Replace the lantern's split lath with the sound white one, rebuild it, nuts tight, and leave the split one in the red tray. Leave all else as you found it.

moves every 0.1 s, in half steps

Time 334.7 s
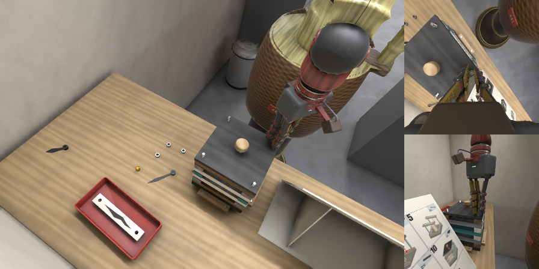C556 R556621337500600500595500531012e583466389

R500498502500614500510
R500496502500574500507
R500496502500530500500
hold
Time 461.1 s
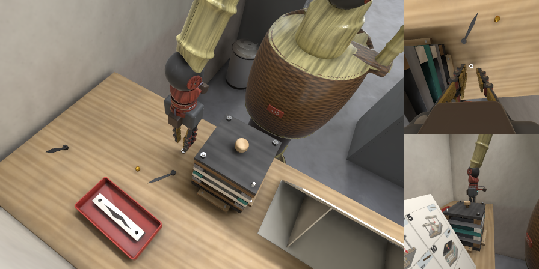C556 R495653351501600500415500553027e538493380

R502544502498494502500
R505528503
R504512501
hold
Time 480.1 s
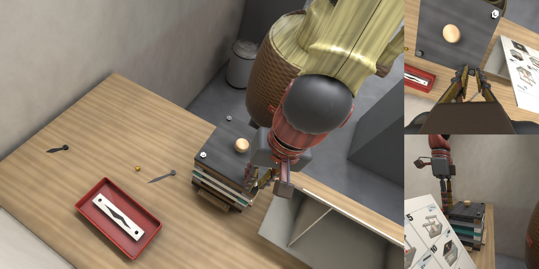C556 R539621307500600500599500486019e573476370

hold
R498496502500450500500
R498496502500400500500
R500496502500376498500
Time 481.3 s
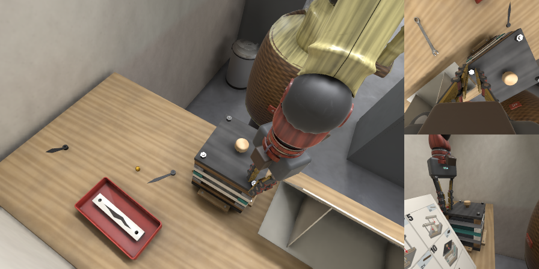C556 R538621307500600500450500586019e573475370

R500496502500374500500
R501498504500374500500
R501498504500374500500
R499496504502374498500
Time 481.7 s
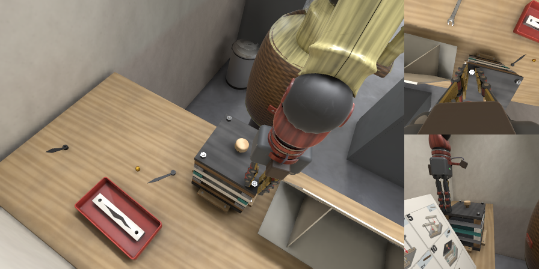C556 R539621307500600500401500514019e573475371

R498496502502374498500
R498498502500376500500
R501498504500376500500
R501496504500374500500
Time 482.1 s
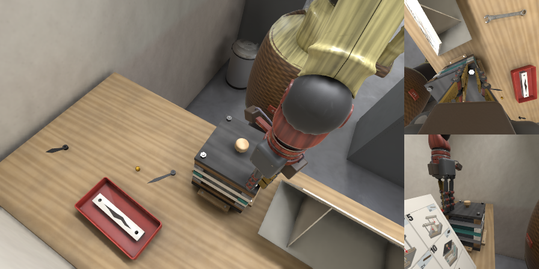C556 R539621307500600500427500432019e573476370

R500496502500374498500
R501498504500374498500
R499498504500378500489
R499496504500392500500
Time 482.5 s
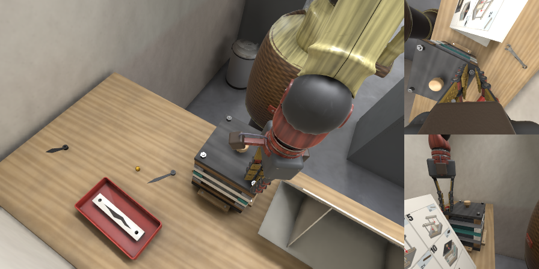C556 R538621307500600500506500400019e573476370

R500496502500410500500
R500496502500446498500
hold
R501496504500498500500
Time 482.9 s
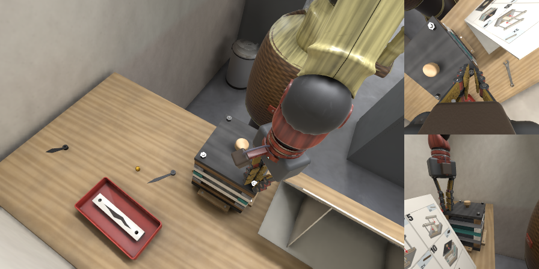C556 R538621306500600500538500407012e572476370

hold
R501496504500500500495
hold
R501496504500500500504
hold
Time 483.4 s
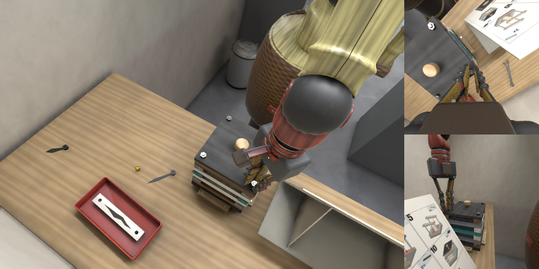C556 R539621306500600500538500407012e573475370

hold
R501496504500548500500
R501498504500598500500
R501498504498622500500
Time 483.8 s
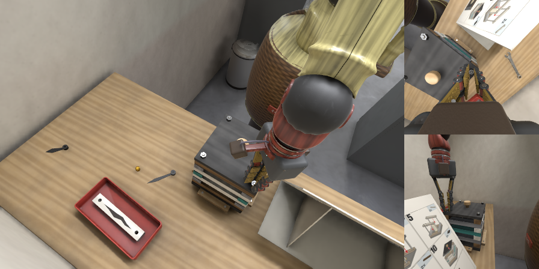C556 R538621307500600500506500400012e573475370

R501498504500622500500
R501498504500622500500
R501498504500622500500
R501496504500622500500
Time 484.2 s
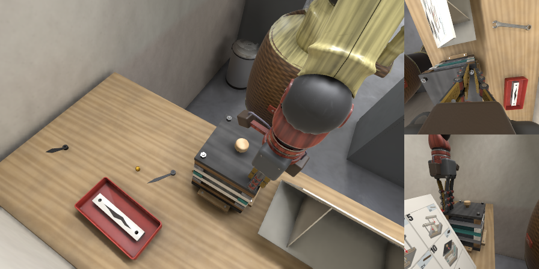C556 R538621307500600500427500431012e573475370

R501496504500622500500
R501496504500624500500
R501496504500622500500
R501496504498622500500
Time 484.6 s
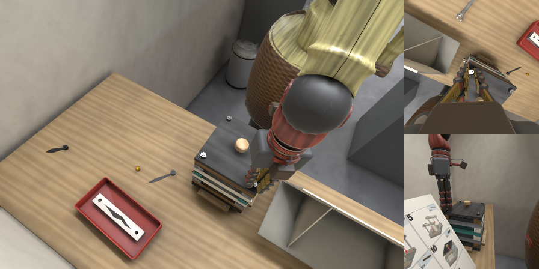C556 R538621307500600500401500512012e573476370

R500496502498622500500
R500496502500622500500
R500498502500622500500
R500498502500622500500
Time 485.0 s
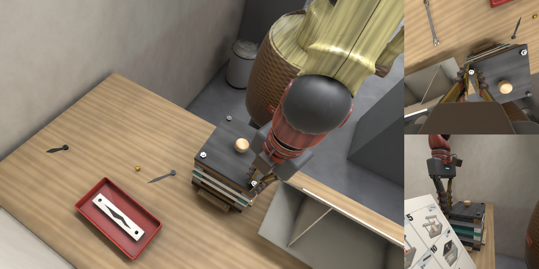C556 R538621307500600501445500583012e573476370

R500498502498622502500
R500498502498622502500
R500498502498622500500
R500498502498622500500
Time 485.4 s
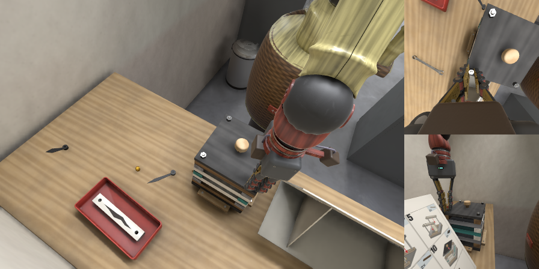C556 R539621307500600500529500596012e573476370

R500498502498622500500
R498498502500622500500
R498498502500622500500
R498496502500622502500
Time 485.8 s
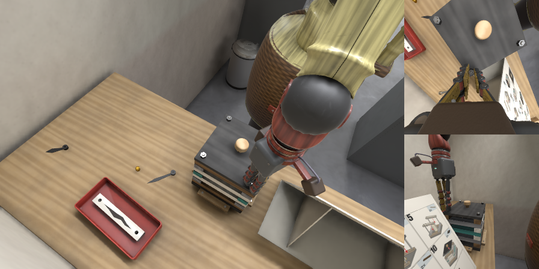C556 R539621307501600501592499540012e572476370

R498496502498614502510
R499496504498574502507
hold
R499496504500506500500
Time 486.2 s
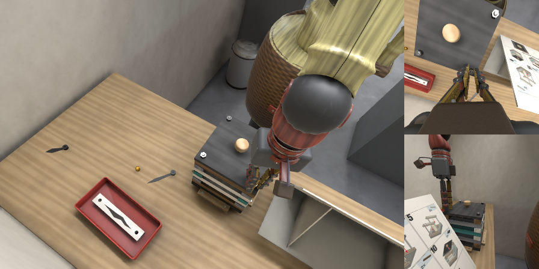C556 R539621307500600500599500486012e573476370

R499496504500500500500
hold
hold
hold
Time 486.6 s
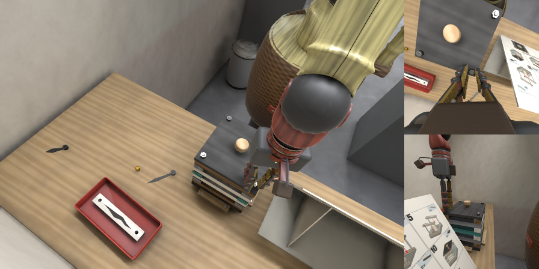C556 R538621307500600500599500486019e573476370

R500498502
hold
R500498502
hold
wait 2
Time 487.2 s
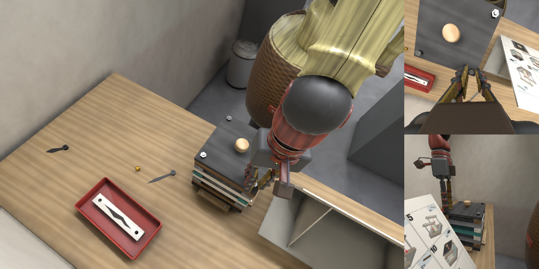C556 R539621307500600500599500486019e573476370

R500496502500450500500
R500496502500400500500
R500498502500376500500
R499498504500376498500
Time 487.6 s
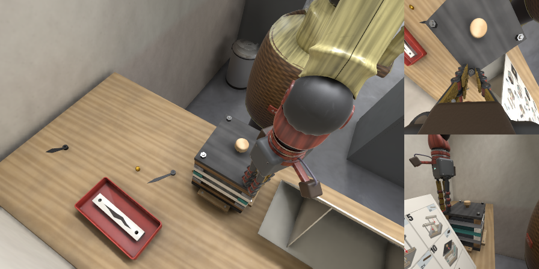C556 R539622306500600500586500551019e573476370

R499498504500376498500
R499496504500374500500
R501496504500374500500
R500496502500374500500
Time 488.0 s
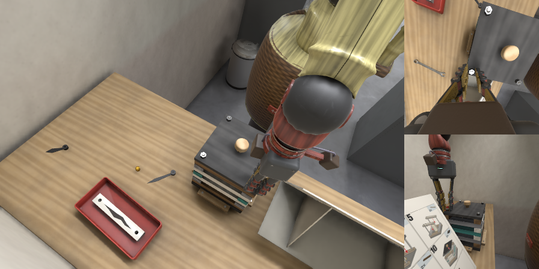C556 R539621307500600500514500599019e573476370

R500496502500374498500
R498496502502374498500
R499498504500376500500
R499498504500376500500
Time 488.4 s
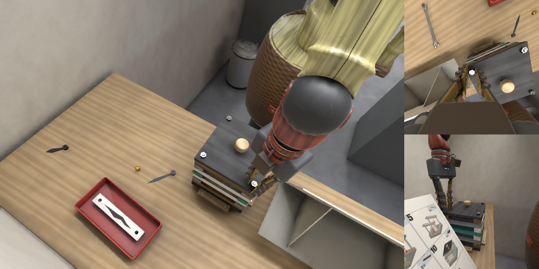C556 R539622307500600500432500573019e572476370

R501496504500374500500
R500496502500374500500
R500496502500374498500
R500498502502374498500
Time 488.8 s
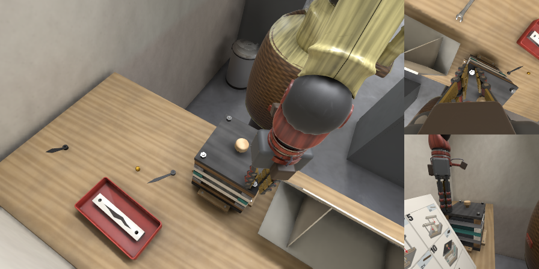C556 R539621306500600500400500492019e573476370

R498496502500374500500
R499498504500374500500
R501496504500376500500
R501496504500376500500
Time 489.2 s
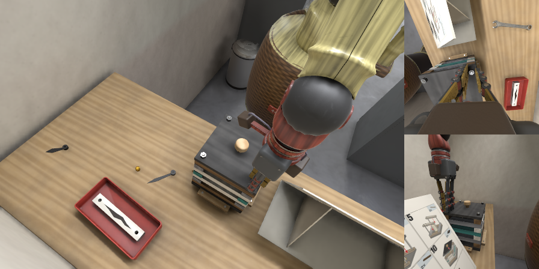C556 R539621306500600500444500417019e573476370

R500496502500374498500
R498498502500376498489
R499498504500390500500
R501496504500412500500
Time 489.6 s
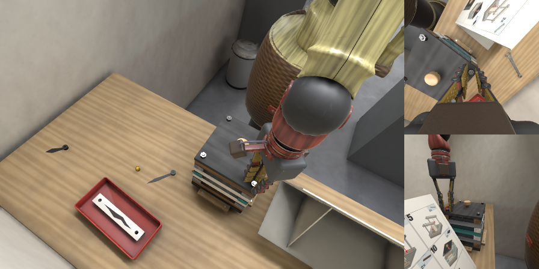C556 R539622306500600500523500403019e572476370

R501496504500448500500
hold
hold
hold
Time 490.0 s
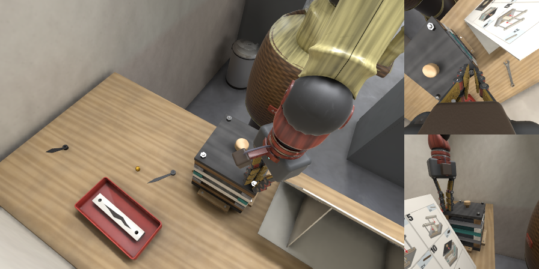C556 R539621307500600500537500407012e573476370

R500498502500500500495
R500498502500500500504
hold
hold
R500498502498548500500
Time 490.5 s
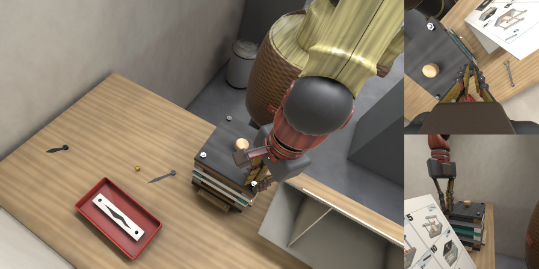C556 R539621306500600501535501406012e573476370

R498498502498596500500
R501498504498620500500
R501498504500622500500
R501498504500622500500
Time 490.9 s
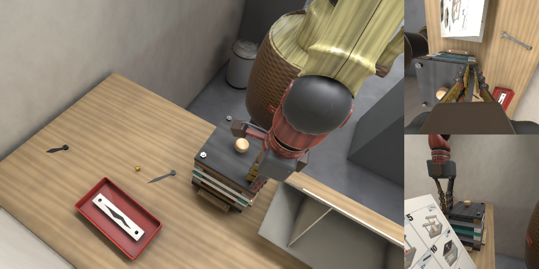C556 R538621306500600500453500412012e573476370

R501498504500622500500
R501498504500622500500
R503498504500622500500
R502498502498622500500
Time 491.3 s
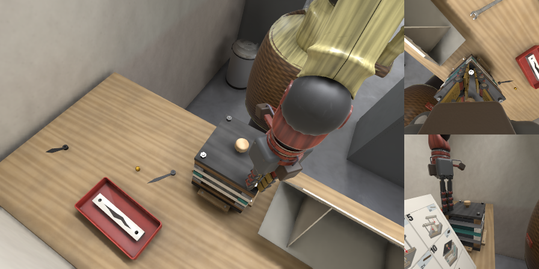C556 R538622307500600500402500479012e573476370

R502498502498622500500
R502498502498622500500
R502498502500622500500
R502498502500622500500
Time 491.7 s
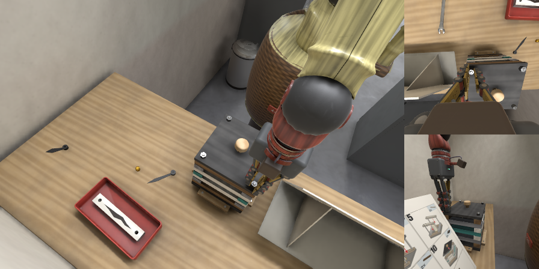C556 R538622307499600501421499561012e573476370

R502498502498622500500
R502498502498622500500
R502498500498622500500
R502498500498622500500
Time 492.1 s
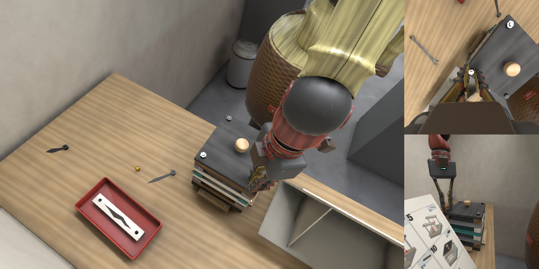C556 R539622307500600501496499600012e573476370

R502498500498622500500
R500498500498622500500
R500498500498622500500
R500498500498622502500
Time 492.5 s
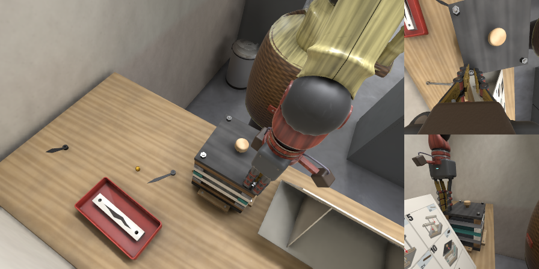C556 R539622307500600501574499567012e572476370

R500498500498622502500
R500498500498622500500
R498498500498616500510
R498496502498574500507
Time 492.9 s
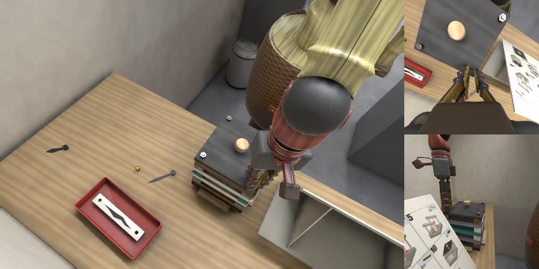C556 R539622307500600500600500491012e572476370

R498496502498530500500
hold
R500496502500500500500
hold
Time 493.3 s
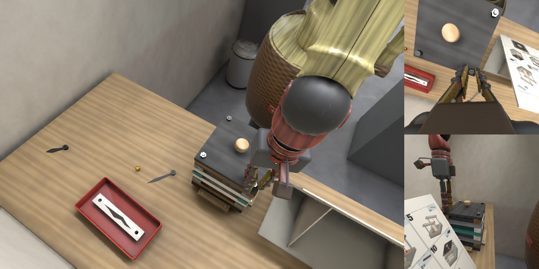C556 R539622306500600500599500486019e572476370

hold
hold
hold
R499498504
R499496504
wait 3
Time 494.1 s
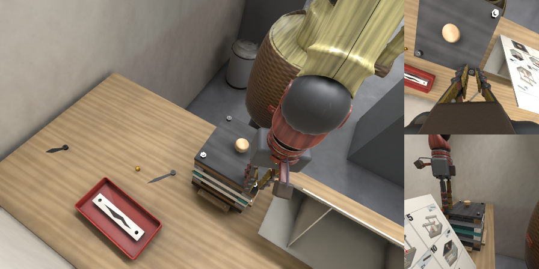C556 R539622307500600500599500486019e572476370

R501498504500450500500
R499498504500400500500
R499496504500376500500
R498496502500374500500
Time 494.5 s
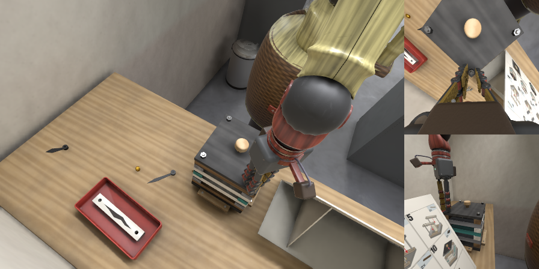C556 R539622307500600500591500541019e573476370

R500496502500374498500
R501498504500374498500
R501496504500376500500
R501496504500376500500
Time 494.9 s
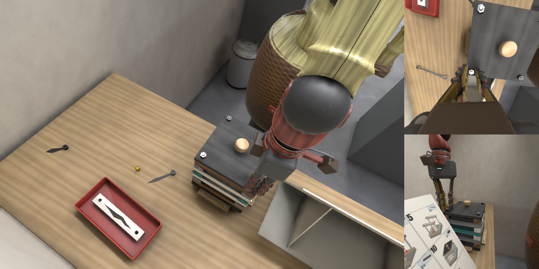C556 R539622307500600500525500597019e573476370

R500496502500374500500
R498498502500374498500
R498498502500374498500
R498496502500374500500
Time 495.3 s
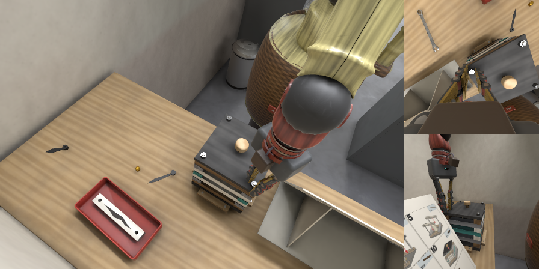C556 R539622307500600500440500580019e572476370

R499496504500374500500
R501496504500374500500
R501498504500376500500
R500498502500376500500
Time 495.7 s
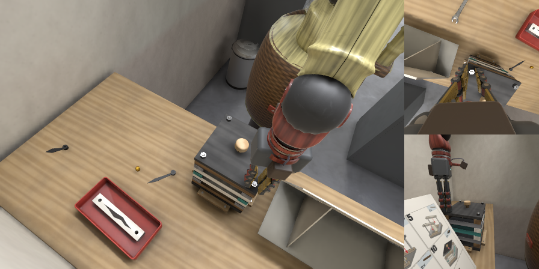C556 R539622307500600500400500503019e573476370

R498498502502374500500
R498496502500374500500
R501496504500374498500
R501496504500374498500
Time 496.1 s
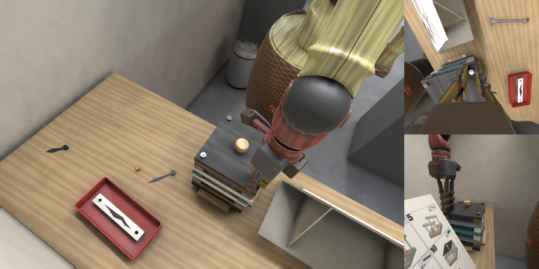C556 R539622307500600500435500424019e572476370

R501496504500374500500
R498496502500378500481
R500496502500392500500
R500498502500412500500
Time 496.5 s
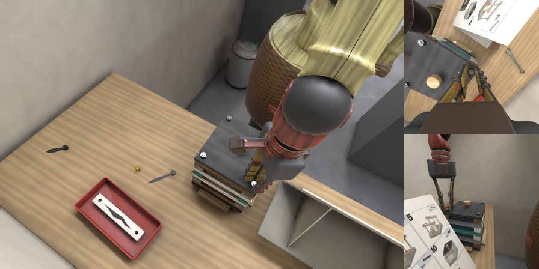C556 R539621307500600500515500401019e573476370

R501498504500448500500
R499496504500480500500
R499496504
hold
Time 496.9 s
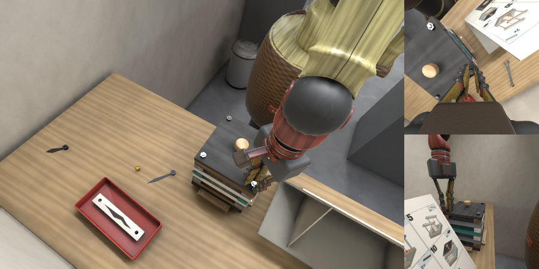C556 R539622307500600500537500407012e573476370

hold
hold
R499496504500542500500
R499496504500586500500
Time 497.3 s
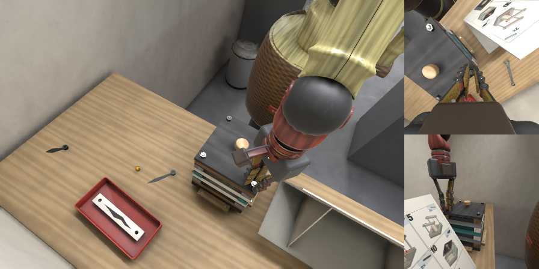C556 R539622307500600500528500404012e573476370

R499496504500606500500
R499496504500608500500
R501496504500610502500
R501496504500610502500
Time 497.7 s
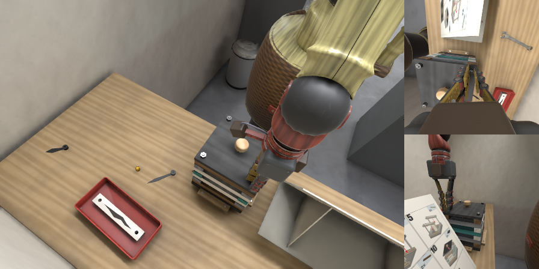C556 R538622306500600500454500411012e572476370

R501496504500608500500
R501496504500608500500
R501496504500610500500
R501496504500608500500
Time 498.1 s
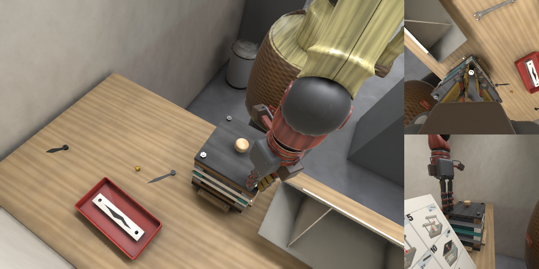C556 R538622306500600500405500469012e572476370

R503496504498608500500
R503496504498608500500
R503496504500608500500
R503496504500608500500
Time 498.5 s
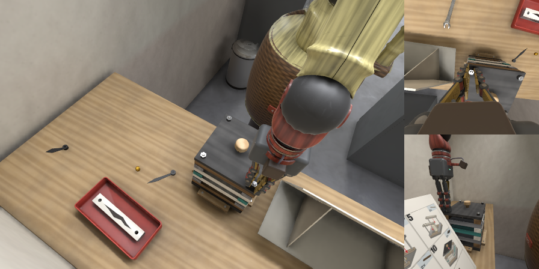C556 R538622307500600500410500544012e573476370

R503496504500608500500
R502496502498604500500
R502496502498588500500
R502496502500572500500
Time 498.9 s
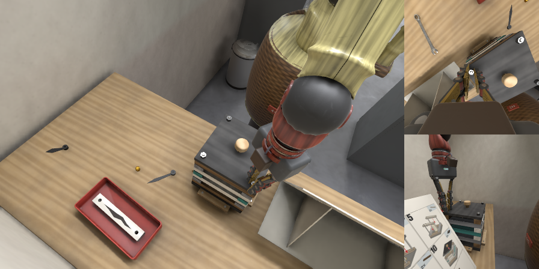C556 R538622307499600500462499592012e573476370

R502496502500562498500
R500496502498560498500
R500496502498560500500
R500496502498560500500
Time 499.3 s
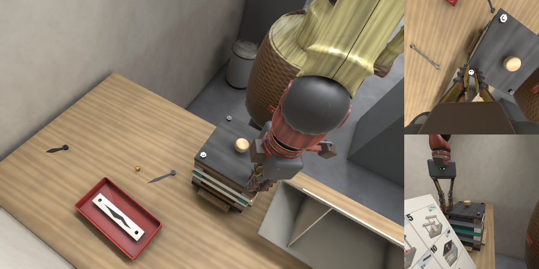C556 R538622307500600500505500600012e573476370

R500496500500558500500
R500496500500558500500
R500496500498560500500
R500496502498560500500
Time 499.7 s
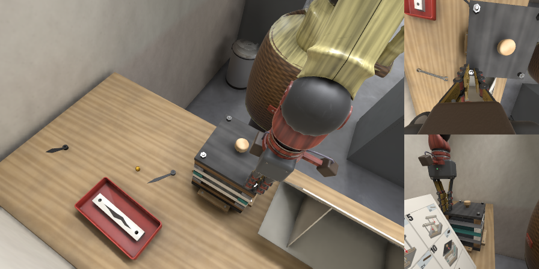C556 R539622307500600501546499589012e572476370

R500496502498560500500
R500496500500558500500
R498496502500544500500
R498496502498528500500
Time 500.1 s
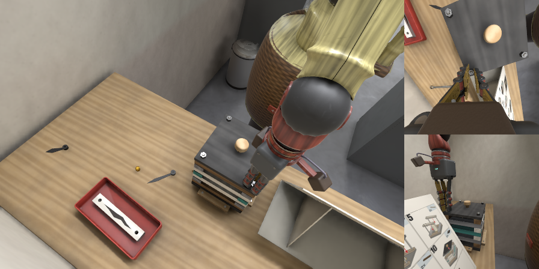C556 R539622307500600501576499565012e572476370

R498496502498522500500
R498496502498520502500
R500496502500520502500
R500496502500520500500
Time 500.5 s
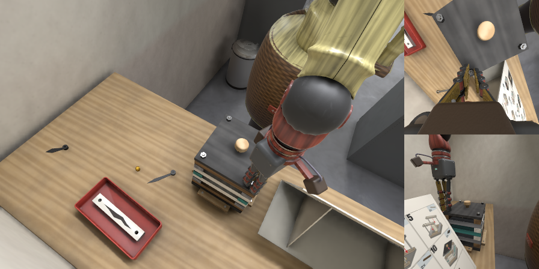C556 R539622307500600500585500553012e573476370

R498496502500520500500
R498496502498520500500
R500496502498520500500
R500496502498520500500
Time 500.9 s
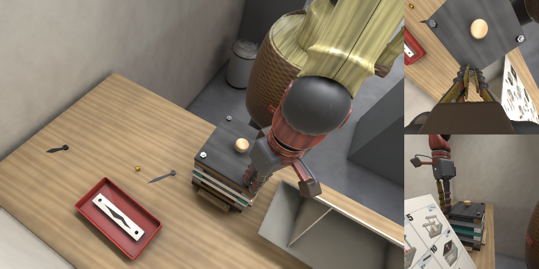C556 R539622307500600500591500541012e572476370

R500496502500520500500
R500496502500520500500
R500496502500522500500
R500496502500520500500
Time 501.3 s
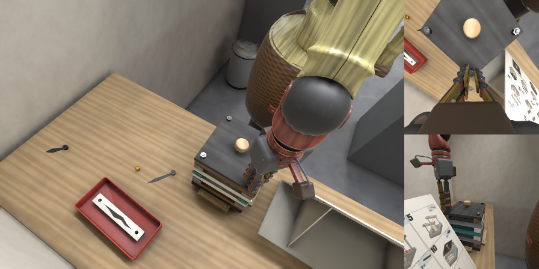C556 R539622307500600500596500527011e573476370

R498496502500520500500
R498496502498520500500
R498496502498520500500
R499496504500498500500
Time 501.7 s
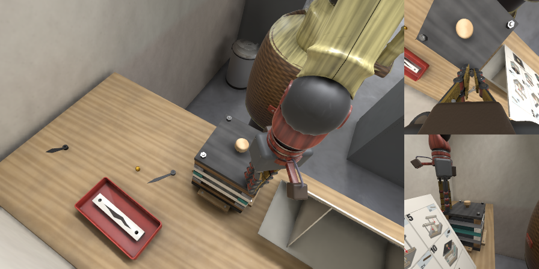C556 R539622307500600500599500513011e572476370

hold
hold
hold
hold
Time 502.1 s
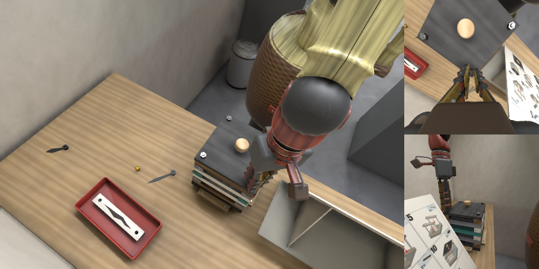C556 R539622307500600500598500517011e572476370

R500496502500514500500
R500496502498528500500
R499496504498536500500
R499496504498534500500
